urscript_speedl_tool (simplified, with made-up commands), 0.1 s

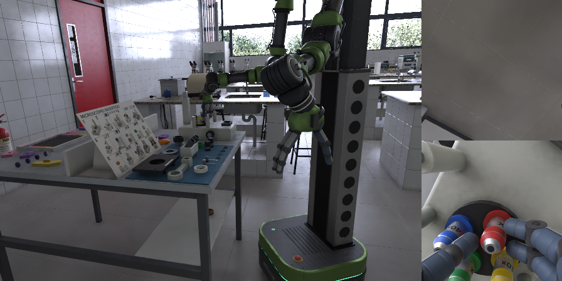R -40 315 1685, -8 98 16, 41 18 -90, 24, tips 0 -21 145, 12 20 147, -12 20 146. L 230 263 691, 0 100 0, 97 0 25, 126, tips 0 75 145, 12 -74 147, -12 -74 147. Base. Camera 438, -1 27 96, 100 4 0

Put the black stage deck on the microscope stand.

right: speedl(in_tool([0.000, 0.000, 0.000, 0.00, 0.00, 0.00]), a=5)
right: rq_move(225)
right: set_thumb([0.000, 0.010, 0.000])
right: set_index([0.000, -0.010, 0.000])
right: set_middle([0.000, -0.010, 0.000])
left: speedl(in_tool([0.000, 0.000, 0.000, 0.00, 0.00, 0.00]), a=5)
left: rq_move(0)
left: set_thumb([0.000, 0.000, 0.000])
left: set_index([0.000, 0.000, 0.000])
left: set_middle([0.000, 0.000, 0.000])
set_base([0.000, 0.000, 0.00])
